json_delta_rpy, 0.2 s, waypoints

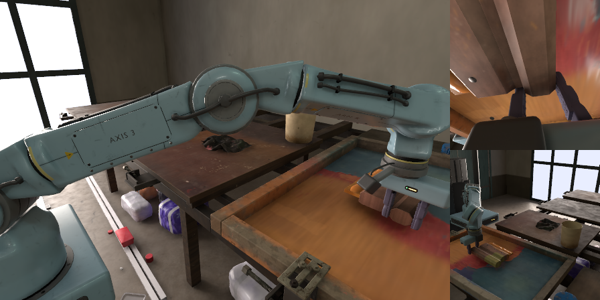R 623 -428 740, 0 1 -100, -7 -100 -1, 37. Base. Camera 117 -512 1032, 62 69 -36, 74 -67 -2

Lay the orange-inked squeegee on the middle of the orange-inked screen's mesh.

{"arm": {"position": {"x": 2.5, "y": -2.9, "z": -16.9}, "rotation": {"roll": -0.1, "pitch": -0.5, "yaw": 0.0}, "grip": 0.39}, "base": {"forward": 0.1, "left": 0.2, "turn_left": 0.0}}
